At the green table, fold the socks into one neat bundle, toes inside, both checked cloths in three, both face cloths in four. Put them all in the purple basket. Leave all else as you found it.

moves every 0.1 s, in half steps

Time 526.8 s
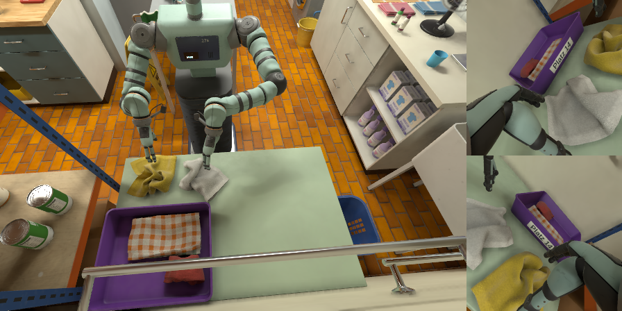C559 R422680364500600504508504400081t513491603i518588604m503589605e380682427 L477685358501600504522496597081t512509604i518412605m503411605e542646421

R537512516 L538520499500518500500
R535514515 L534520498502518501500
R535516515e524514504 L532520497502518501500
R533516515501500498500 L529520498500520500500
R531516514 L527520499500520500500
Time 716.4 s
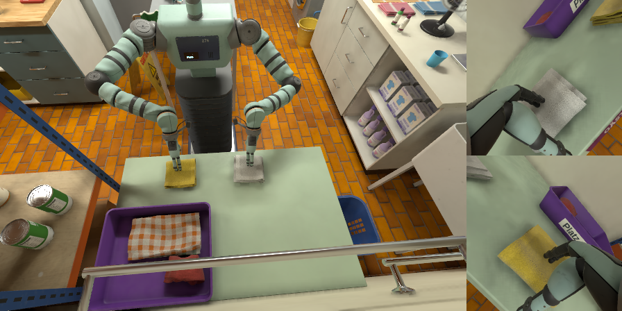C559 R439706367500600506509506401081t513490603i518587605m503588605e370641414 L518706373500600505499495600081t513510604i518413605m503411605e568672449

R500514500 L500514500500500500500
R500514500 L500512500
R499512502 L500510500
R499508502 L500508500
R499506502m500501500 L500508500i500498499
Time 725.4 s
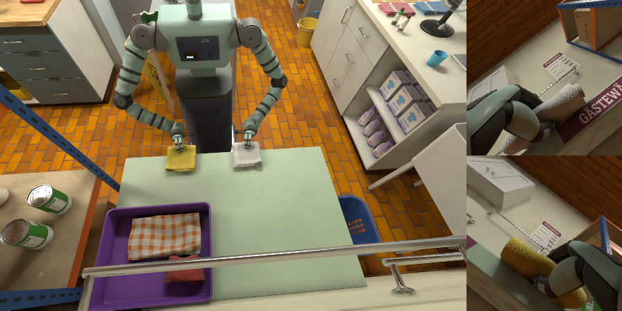C559 R439713382528517406501402482006t515533601i518552604m504553603e367686438 L516713388486518403499598518009t514467601i517447604m504445603e563698487

R501502503t501515493i499486495m500495499 L499502502t501491497m500504500
R501504503502500501500t501517493i500485495m500494499 L499504502t501489496i499511497m500505499
R499504502m500494498 L499504502502500501500t501487495i500512496m500505499
R499502502502500501500t501518492i500484494m500493498 L499502502t501486495i500512496m500506499
R499502502t501519492i500483494m500493498 L501502503503500499500t501485494i500513496m500506498
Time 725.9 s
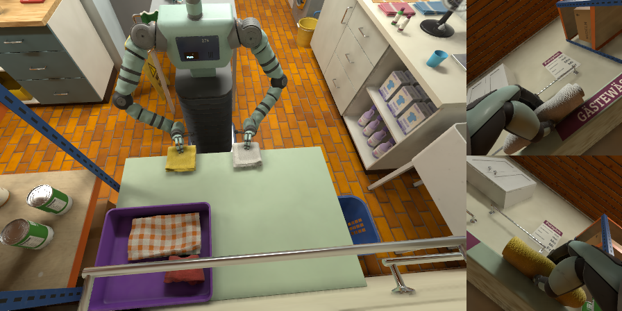C559 R439714382528519406502402480005t515534602i518552604m503551604e367686438 L516714388486520403498598520007t514467602i518448604m504447604e563698487

R499502502503500499500t501519491 Lt501484494
R499502502t501520491m500492497 L500502500t501483493i499515495m500507498
Rt501521490i498482493 Lt502480491i499516494m500508497
Lt502479490i499518493m500509497
R500500500m501492497
L499500502
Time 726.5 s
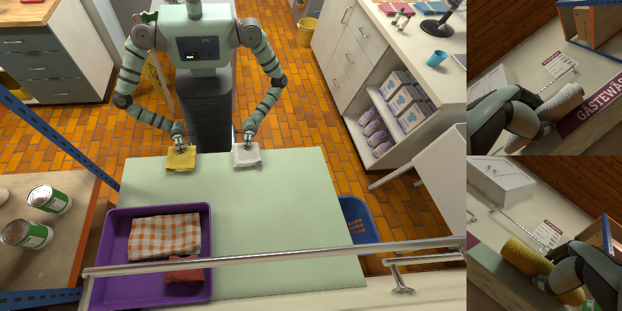C559 R439715382528520406501402480005t516533603i521551605m504551604e367686438 L516715388486520403499598521006t515467603i520449605m504448605e563698487

Rt500522490m501491497 Lt501478490m500509497
L500500500m500510496
Lt501478489
Rt500523489i496482492m500491496 Li496518492
R500498500 L499500502502500501500t501478489
R500494504502498501500 L498494504i498519492
R501490507504498502500 L499490506504500500500
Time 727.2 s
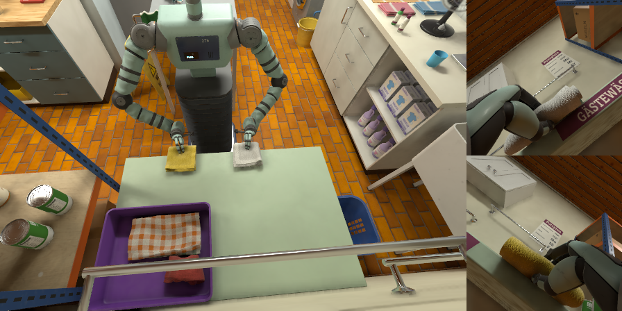C559 R439714383528521406501402479005t517533603i522551605m504550605e366686438 L516714388486521403498598521005t512467603i513449605m503449605e564698487

R499484506504500500500 L499484506504500500500t504478489
R499480506504500500500 L500480504504500500500
R500476504504500502500 L498476504504500500500
R499474502504500502500 L498474504504500502500
R498468499508500501500e486474487 L497468501508500501500
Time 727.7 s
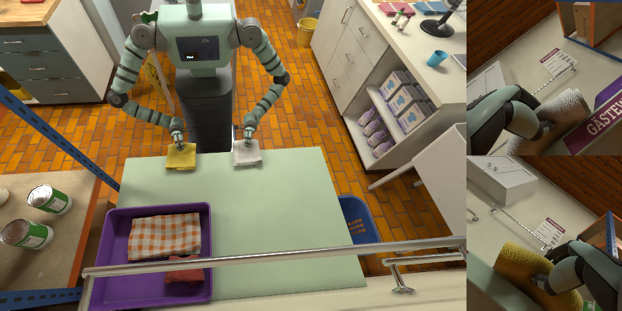C559 R439709383528525407502403474004t517533603i522551605m504550605e363682437 L516709389486526404498596526005t512467603i513449605m503449605e567696490

R497462497513500501500e482466486 L495462498513500501500
R496456494513500499500e480464487 L492456494513500501500
R495450491513500499500e480460487 L487450490513500501500
R494446489513500501500e478458486 L483446488513500501500
R495444487513500501500e479456488 L482444487514500502500
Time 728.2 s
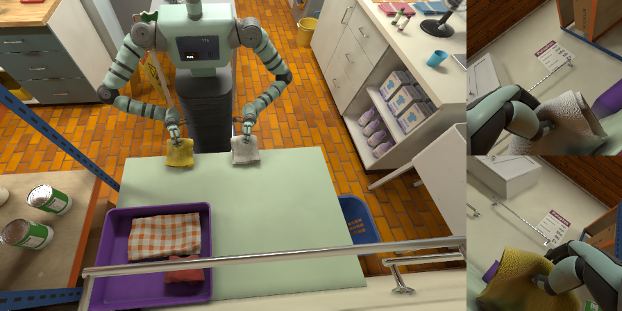C559 R438696381528538412503408462005t517532603i522550605m504549605e357671433 L513697387486538408497592539005t512467603i513449605m503449605e569693489

R495448487514500502500e481456489 L480448485514500502500t504477489
R492452488514500502500e483456490 L478450486513500501500
R491454485511500500500e482458492 L476454485513500501500
R488456482511500500500t500524488e484456493 L473456482511500500500m501509496
R486458478511500500500 L466458478511500500500
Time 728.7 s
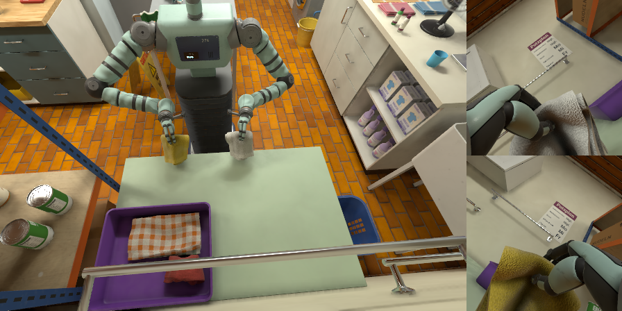C559 R435684377527549417504414450005t517532603i522550605m504549605e352659430 L506684382486549414496587550005t512468603i513449605m503450605e569691478

R484458477511500500500i495483493 L460458478511500500500
R480458476510500502500 L456458476511502500500
R478460475510500502500 L453462473511502500500
R479464473511500500500i496482492 L452464470511500500500e458492431
R479466473511500500500t501525488m500493497 L450466469511500500500e456490432
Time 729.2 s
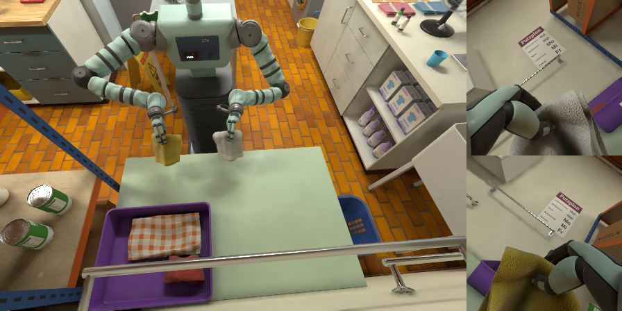C559 R430673369527558423505419441004t515532604i518550605m504548604e347646431 L494673374485558420496581559005t512468603i514450605m504450604e560690460

R479470473511500500500i499481492 L452470470511500500500e452492440
R479476473509500500500t503525488m500493497 L453474473511500500500e452492446
R481480474508500501500 L455478473508500501500t504475488i503518493e453490453
R482480472506500501500 L458482472505500502500e455488458
R484482473506500501500 L458482472505502502500
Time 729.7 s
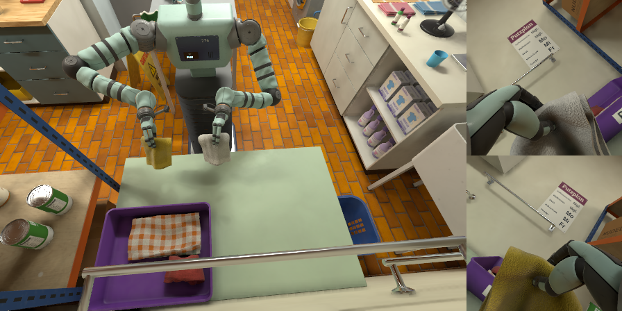C559 R424667361527564428505425435004t513531604i513549605m503547604e344636433 L481667365484564425495575566005t513469604i516451605m504450604e547688446

R481484474506502501500 L458482472505502502500i500518492
R481484474506502501500 L458484472505502502500
R484484473506500501500e497474503 L456486472506502501500
R482484472504500500500e499476502 L458486471506500501500m500509496
R482488472504500500500 L458488471505500502500
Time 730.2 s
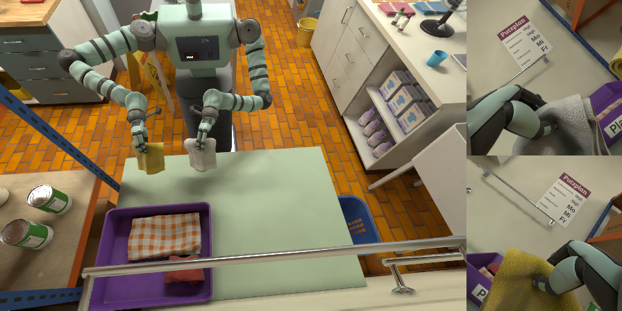C559 R419663353526568432505429430004t513531604i514549605m503547604e344630433 L469664356483569430495571570005t515469604i521452605m504450604e534683436

R484490473506500501500 L458488471504502502500
R484490473506500501500 L458490472504502502500t501473487e462472472
R482492472506500501500 L458492471505502502500e462470472
R483494475 L460494471505502502500e462472477
R489496484502500501500 L476498485
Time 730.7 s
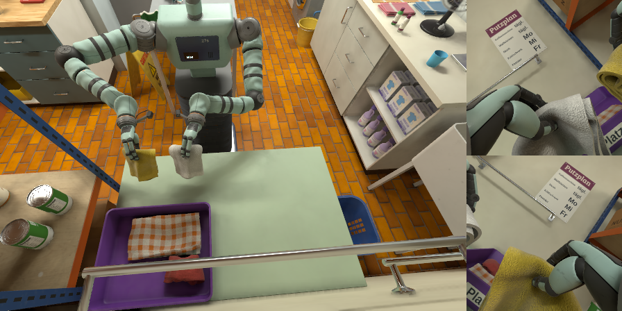C559 R414662345526572436506432427004t513531604i514549605m503547604e344627433 L456662348481572434495567574005t515470604i521452605m504451604e523676429

L495498498500500500500
R503498503
hold
hold
hold
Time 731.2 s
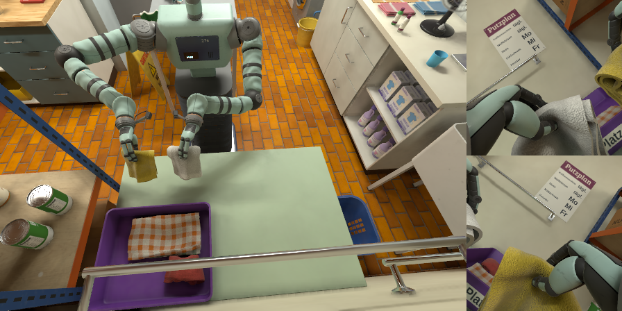C559 R414662344526572436506433426004t513531604i514549605m503547604e344627433 L455662347481572434495567574005t515470604i521452605m504451604e522675429

hold
hold
hold
hold
hold
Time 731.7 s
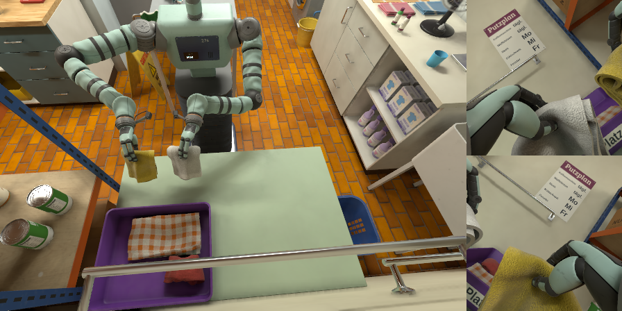C559 R414662344526572436506433426004t513531604i514549605m503547604e344627433 L455662347481572434495567574005t515470604i521452605m504451604e522676429

hold
hold
hold
hold
hold
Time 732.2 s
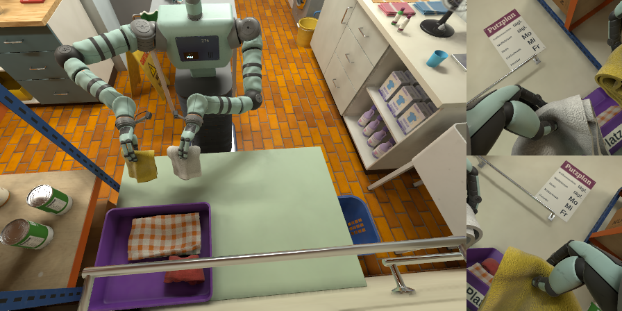C559 R414662344526572436506433426004t513531604i514549605m503547604e344627433 L455662347481572434495567574005t515470604i521452605m504451604e522676429

hold
hold
hold
hold
hold
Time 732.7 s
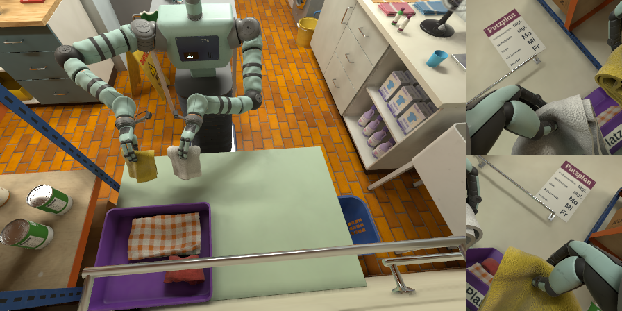C559 R414662344526572436506433426004t513531604i514549605m503547604e344627433 L455662347481572434495567574005t515470604i521452605m504451604e522676429

hold
R496498498513502501500 L494498499513500501500e495480487
R491496496525502502500 L489496495523500502500e491460476
R489496495527500503500t503527487m501493497 L487494494526500501500e489454475
R489494495527500503500 L487494494528500501500e486454476
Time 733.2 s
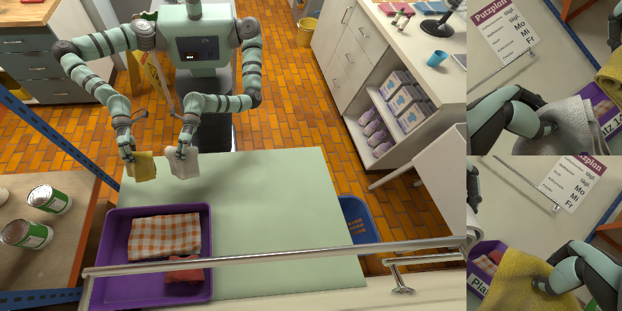C559 R412662343525581447506444417004t513530604i514548605m503547604e345621433 L453662346480581444494556583005t515470604i521453605m504451604e520669425

R489494495528500501500 L487494494527500503500e480458480
R489494495528500501500 L487494494527500503500e481458483
R490494493527500503500 L487494494528500501500e484450482
R492496494527500503500 L489494495526500501500e484448482
R491494496527500503500 L489494495525500502500i496515493e482448486
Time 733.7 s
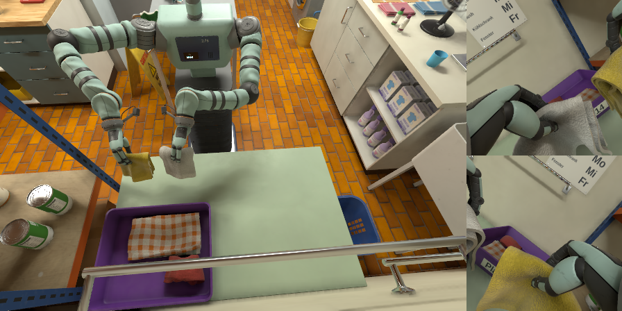C559 R409661342524592470507467406004t513530604i514548604m504546603e350611432 L449661345479592467493532594005t515471605i521454604m504452604e515656420

R489494495528500501500 L488494492527500503500e474454490
R489496495530502502500 L487494494527500503500e466458494
R490496493529502504500 L487494494527500503500t501471486i493512494e462462496
R490496493527500503500 L488494492525500502500i493512495
R493496497525498502500 L487496494523500502500i495514494
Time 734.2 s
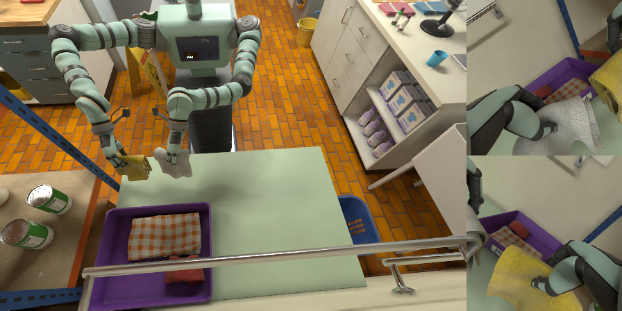C559 R405661340521598495507493400004t513529605i514547604m504546603e356606428 L445661343476597492492506600005t513471605i517454604m504453603e505644418

R496496500515500500500 L492496499514500502500i499516493
hold
L503496503500500500500i497515493
L503498503
hold
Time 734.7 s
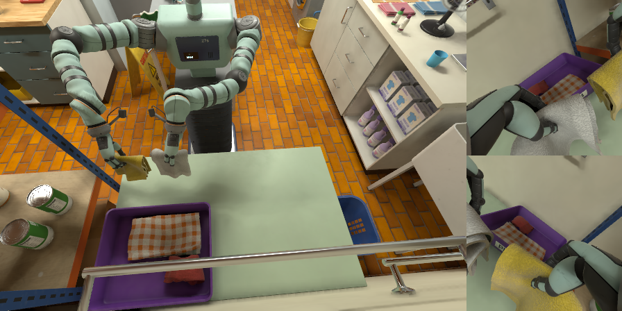C559 R405660340521598501507500400004t513529605i514547604m504546603e358607427 L444660342476597499492499600005t513471605i519454604m504453603e502641418

hold
hold
hold
hold
hold
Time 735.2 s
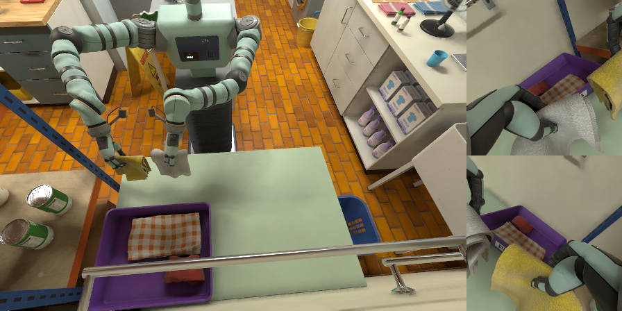C559 R405660340521598501507500400004t513529605i514547604m504546603e358607427 L444661342476597499492500600005t513471605i519454604m504453603e502641418

hold
hold
hold
hold
hold
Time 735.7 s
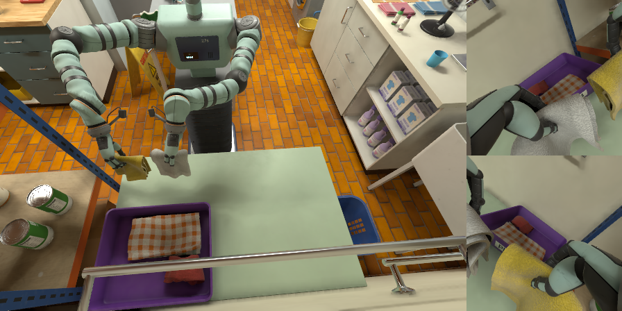C559 R405660340521598501507500400004t513529605i514547604m504546603e358607427 L444661342476597499492500600005t513471605i519454604m504453603e502641418

hold
hold
R504500502502500501500e497516497
Re487540494
R501498503e481554494
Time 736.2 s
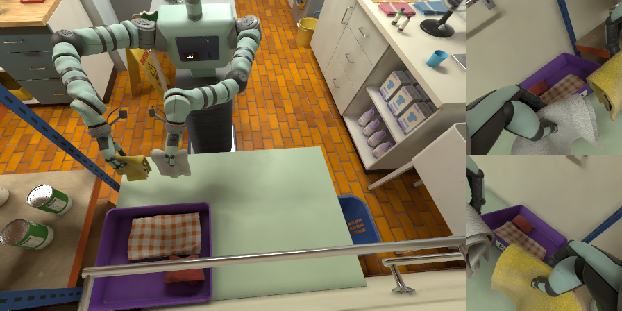C559 R405661340521598502507501400004t513529605i514547604m504546603e356611426 L444661342476597499492500600005t513471605i519454604m504453603e502641418

Re484560493 Le498498499
Re491564490
Re495564491
Re500566491
Re504570491
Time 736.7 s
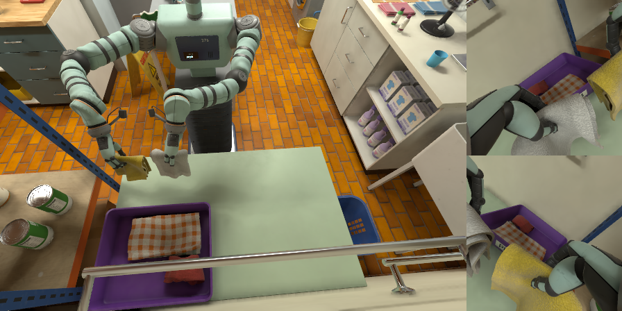C559 R405661340521598502507501400004t513529605i514547604m504545603e354628424 L444661343476597499492500600005t513471605i519454604m504453603e502641418

Re515572487
Re521574487
Re530572487
R504498502e539572487
Re549570484
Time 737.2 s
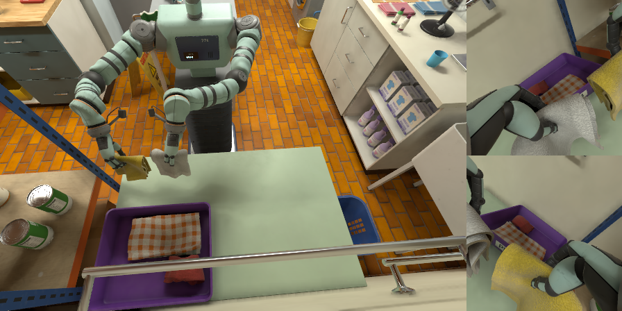C559 R405660340521598502507500400004t513529605i514547604m504545603e360648421 L444660342476597498492500600005t513471605i519454604m504453603e502640418

R504498502e557568484
R504496502499498502500e568562484
Re578552487
R505496502499500502500e584544487
R505496502e589532487
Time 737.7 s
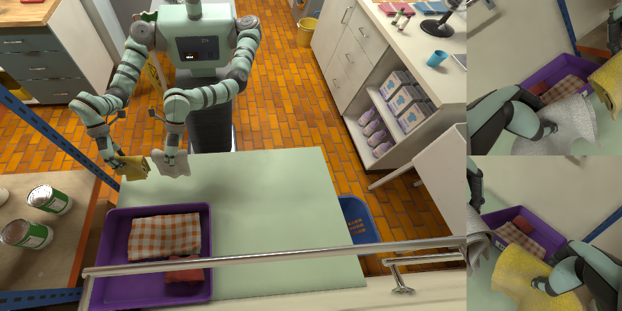C559 R404660340522598502507500400004t513529605i514547604m504545603e378664417 L444660342476597498492500600005t513471605i519454604m504453603e502641418

R505498502e566518490
Re528502495
hold
hold
hold
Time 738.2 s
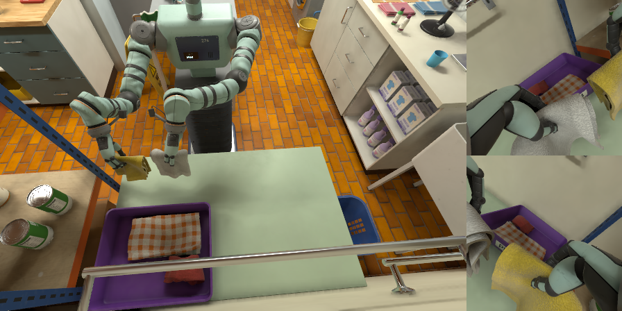C559 R405661340521598502507500400004t513529605i514547604m504545603e387667416 L444661342476597498492500600005t513471605i519454604m504453603e502641418

hold
hold
hold
hold
B503500500
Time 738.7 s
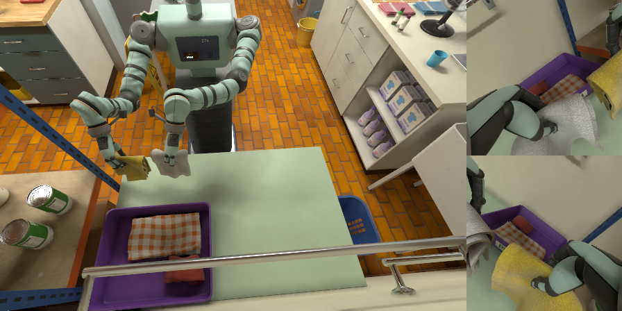C559 R405660340521598501507500400004t513529605i514547604m504545603e387667416 L444661342476597499492500600005t513471605i519454604m504453603e502641418

B511501500
B522502500
B532503500
B540504500
B546505500
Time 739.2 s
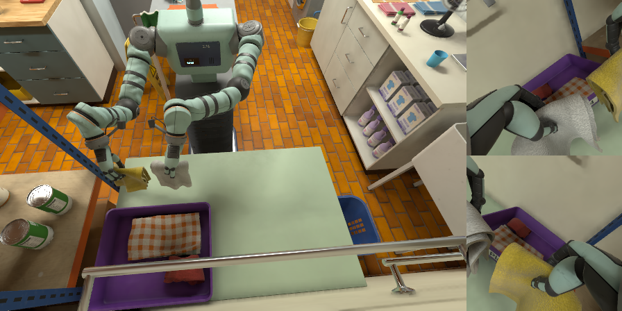C559 R407661326521598501507500400004t513529605i514547604m504545603e389667402 L446661329476597498492500600005t513471605i519454604m504453603e504641405

B551505500
B555505500
B556505500
B555505500
B553505500
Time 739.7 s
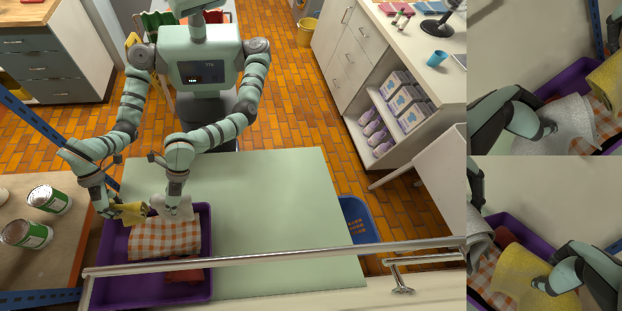C559 R412661296521598502507500400004t513529605i514547604m504545603e394667373 L451661299476597499492499600005t513471605i519454604m504453603e509641375

B548505500
B541504500
B533503500
B524502500
B513501500
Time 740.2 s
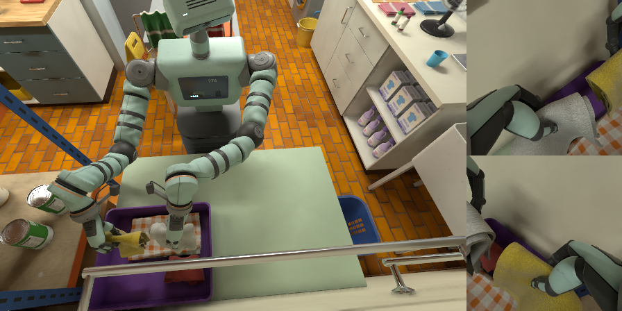C559 R416661275521598502507500400004t513529605i514547604m504545603e398667352 L455661278476597499492499600005t513471605i519454604m504453603e513641354

hold
hold
hold
hold
hold
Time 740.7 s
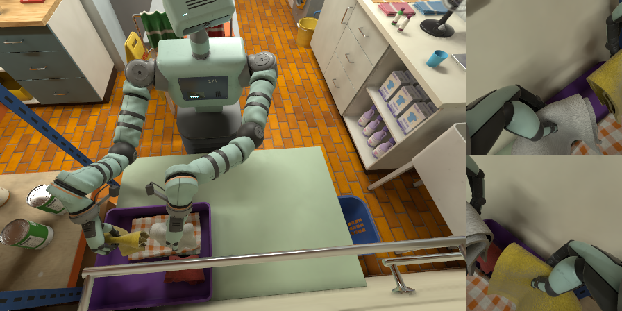C559 R416660275521598501507500400004t513529605i514547604m504545603e398667351 L455660278476597498492500600005t513471605i519454604m504453603e513641353

hold
hold
hold
hold
hold
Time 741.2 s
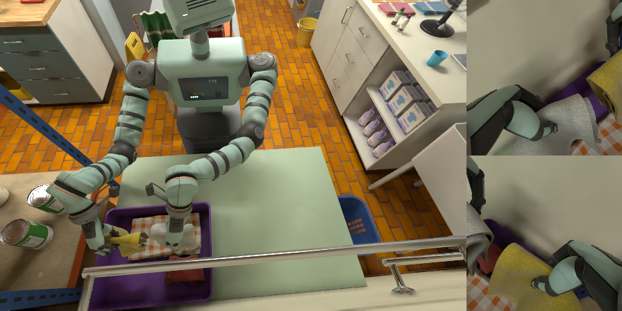C559 R416660275521598501507500400004t513529605i514547604m504545603e398667351 L455661277476597498492500600005t513471605i519454604m504453603e513641353

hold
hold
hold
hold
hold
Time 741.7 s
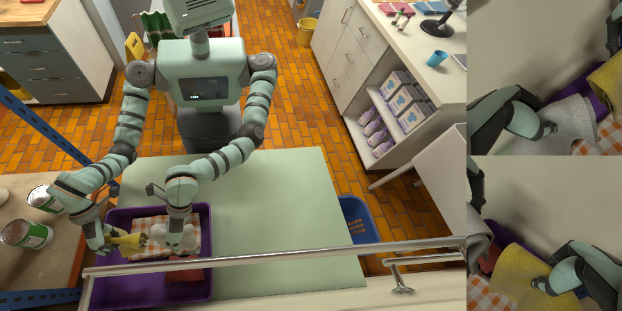C559 R416660275521598501507500400004t513529605i514547604m504545603e398667351 L455661277476597499492500600005t513471605i519454604m504453603e513641353

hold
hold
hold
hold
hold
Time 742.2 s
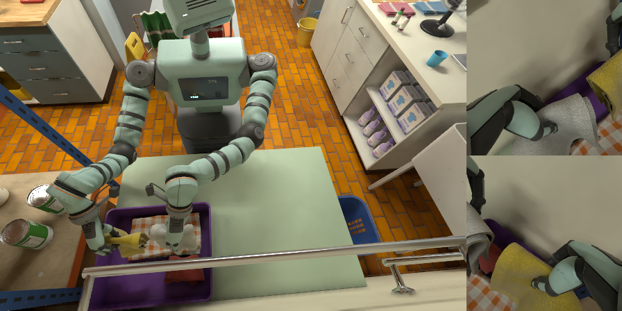C559 R416660275521598501507500400004t513529605i514547604m504545603e398667351 L455661277476597499492500600005t513471605i519454604m504453603e513641353

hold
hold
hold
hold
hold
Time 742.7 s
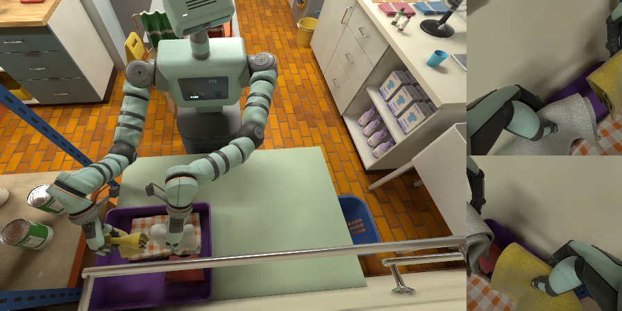C559 R416660275521598501507500400004t513529605i514547604m504545603e398667351 L455661277476597499492500600005t513471605i519454604m504453603e513641353

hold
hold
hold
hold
R507502490496500500500 L506502492496500500500
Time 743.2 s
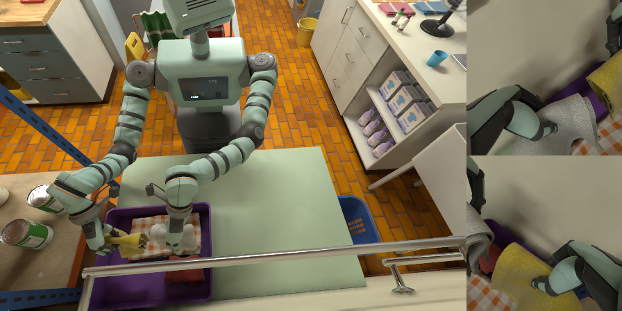C559 R416660275521598501507500400004t513529605i514547604m504545603e398667351 L455661277476597499492500600005t513471605i519454604m504453603e513641353

R512508479494500499500 L510508478494500499500
R513510475494500499500 L511512476492500499500
R512512477492500499500 L510512478491500500500
R511514481491500500500 L509512480491500500500
R511514485491500500500 L507514484492500499500
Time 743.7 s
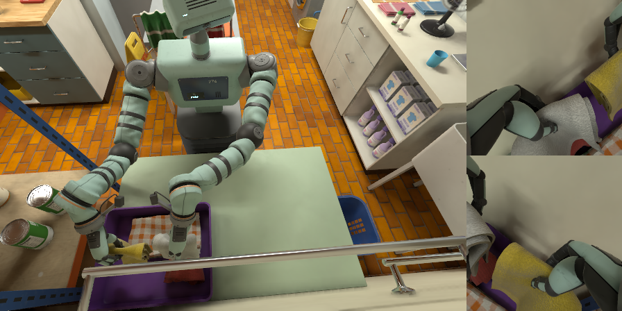C559 R419664268521598495508493401004t513529605i514547604m504546603e399667351 L457664270476597492493507599005t513471605i519454604m504453603e513641353

R510516487492500499500 L508516488492500499500
R508518488492500499500 L507518490492500499500
R509520491492500499500 L504520491494500499500
R510522493494500499500 L503522493494500499500
R507524494496500500500 L505524493494500499500
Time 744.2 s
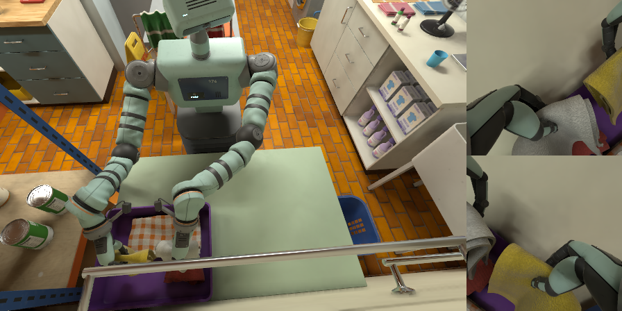C559 R421670264522597488508486401004t513529605i514547604m504546603e399670353 L458670267477596485493513599005t513471605i519454605m504452604e513644354

R506526496496500500500t503529486 L504526495496500500500m500508497
R505526498496500500500 L503526499496500500500
R504524502496502498500 L502524501496500500500
R501518507496502498500 L502518505496500500500t503470486
R500514511496500500500 L499516513
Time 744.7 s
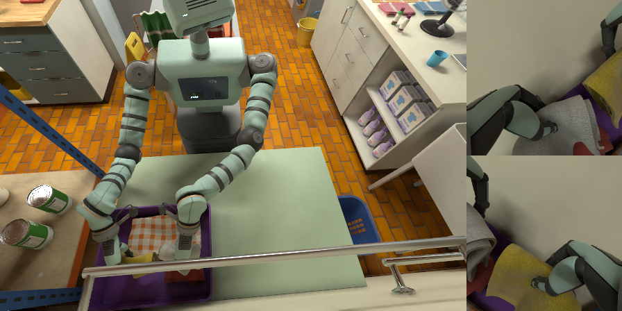C559 R422677263522596485507483402004t513530605i514548605m504546603e399675355 L459677266477596481493518598005t513471605i519454605m504453604e514648354

R500516520 L500516520498500499500
R499514526 L498514525499500497500
R499512526 L499512528499500497500
R499510526498500499500 L499512528
R499510526 L498510525498500499500
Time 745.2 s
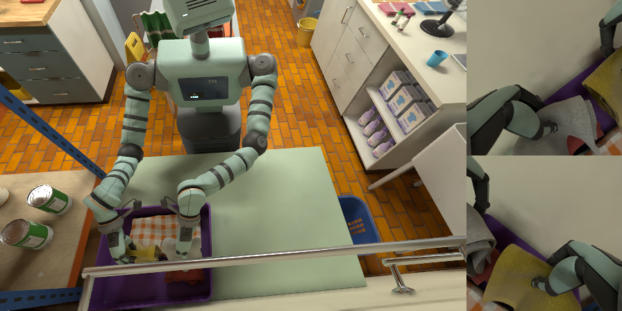C559 R422681269522596483507481402004t513530605i514548605m504546603e397682360 L458681272479596480493519598005t514471605i519454605m504453604e519655355

R498508525498500499500 L498510525496500498500
R498508523 L498510525
R498508523497500501500 L498508525499500497500e510510502
R498506525496500500500 L498508525497500497500
R498506523 L497504523
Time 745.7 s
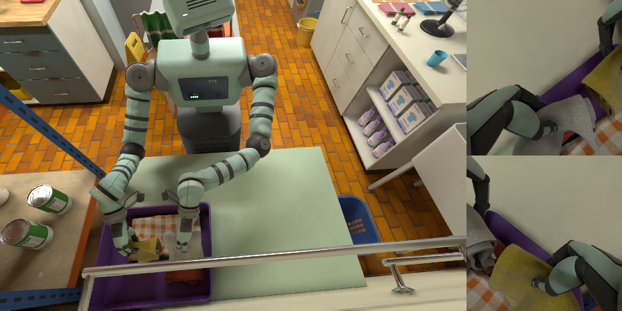C559 R421683275522595480507478403004t513530604i514548605m504546603e396687366 L457683278481595477493522597005t514471605i519454605m504453604e522660357

R500504515i503482492 L498502514
L501502507500500500500
L501500503
hold
Li497517492
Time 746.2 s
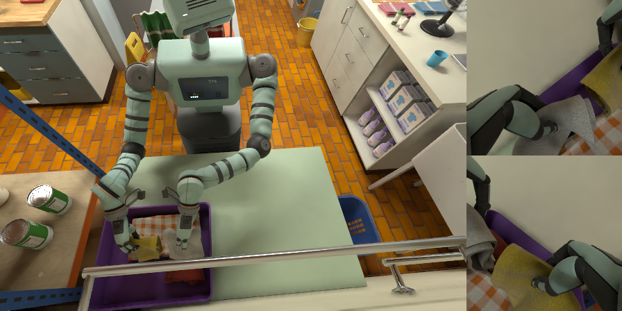C559 R421684277522595480507478403004t513530604i514548605m504546603e395689367 L457684279481595476493523597005t514471605i520454605m504452604e523662357

hold
hold
Li496516492
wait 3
R498482504 L498482504
R498464505 L498464505
R498460510 L498460510
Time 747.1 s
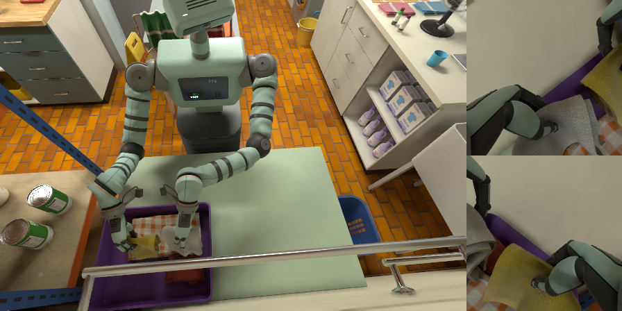C559 R420679277522595480507478403004t513530604i514548605m504546603e395687366 L457679280481595476493523597005t514471605i521454605m504452604e522660356

R499462513 L497462512
R498464514 L496466514
R497468516 L497468516
R498470519 L498468519
R499470522 L499470522e506492496
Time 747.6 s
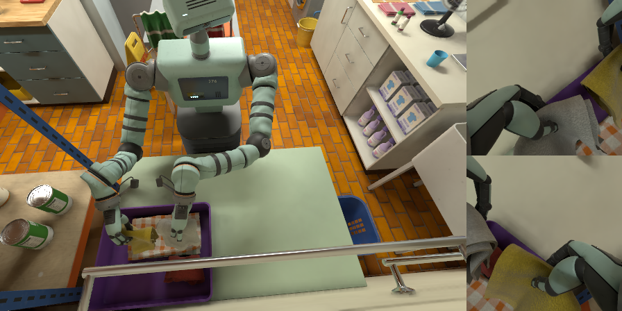C559 R420670281522595480507478403004t513530604i514548605m504546603e394685364 L456670284481595476493523597005t514471605i521454605m504452604e522658356

R499470526498500499500 L499470526498500499500e511486494
R500470530 L500472530e517480492
R498472534 L497474536e518476493
R497478536499500502500 L498476539e518478495
R497484540 L497482540500500500500e512490497
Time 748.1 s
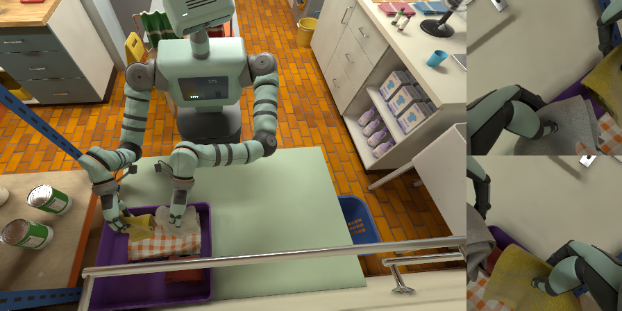C559 R419663290522595478507476403004t513530604i514548605m504546603e393685364 L455663293481595475492524597005t514471605i521454605m504452604e526653354

R498490543 L497490542498500499500
R498494549498498499500 L496494549496500498500
R496496557494498499500e495524526 L496496557496500498500
R496498564494500499500e495528531 L495500566496500500500
R496500568496500498500e490524533 L495500570494500499500
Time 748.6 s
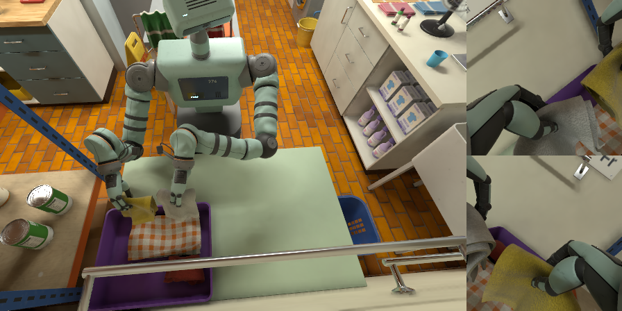C559 R418662303522594474507472404004t513530604i514548605m504546604e392691371 L454662306481594471492528596005t514471605i521454605m504452604e528658355

R497500566496500498500e485522533 L494500567495500498500
R497500562496500500500e484520530 L495500561496502498500e497510503
R495504555e485516528 L495506555498500499500e503498499
R497510547 L497510547e500502500
R498518543 L497516542e502502501
